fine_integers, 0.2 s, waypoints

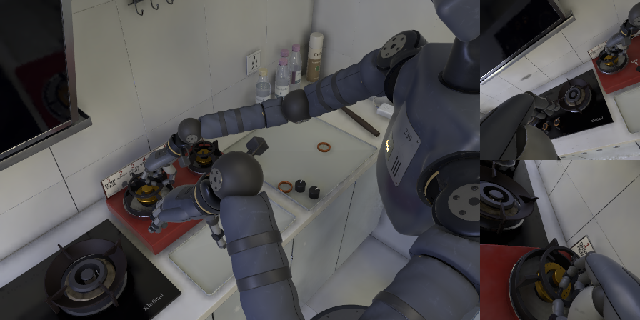R 698 -252 125, 5 1 -100, 98 17 5, 7, tips 18 32 107, 18 63 108, 6 45 63, -10 43 56, -22 41 51. L 495 151 435, 0 0 -100, -91 41 0, 96, tips 15 12 123, 21 -106 124, 4 -106 125, -13 -107 122, -28 -104 102. Base. Camera 357 603 1026, 8 -73 -67, -100 -8 -3
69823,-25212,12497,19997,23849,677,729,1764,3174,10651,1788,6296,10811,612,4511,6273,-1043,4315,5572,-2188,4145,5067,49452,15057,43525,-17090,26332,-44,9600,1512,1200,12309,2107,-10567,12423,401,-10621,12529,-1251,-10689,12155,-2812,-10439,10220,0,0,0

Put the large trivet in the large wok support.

69729,-25157,12052,20048,23792,669,0,1760,3273,10639,1783,6201,10803,614,4473,6294,-1020,4261,5574,-2145,4142,5064,49366,14997,43529,-17088,26329,-46,9600,1512,1198,12309,2107,-10567,12423,401,-10621,12529,-1251,-10689,12155,-2812,-10439,10220,0,-3,-1
